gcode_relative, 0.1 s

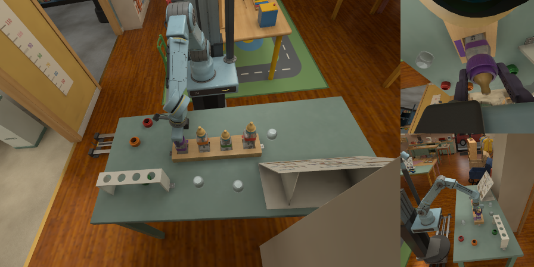R 615 -101 124, 0 -17 -98, 100 -4 0, 49. Base. Camera 1086 75 806, -56 -10 -82, 2 99 -13

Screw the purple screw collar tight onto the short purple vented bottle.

G91 G1 X2.3 Y4.4 Z-0.1 A0.0 B-0.2 C-11.9 S43.1
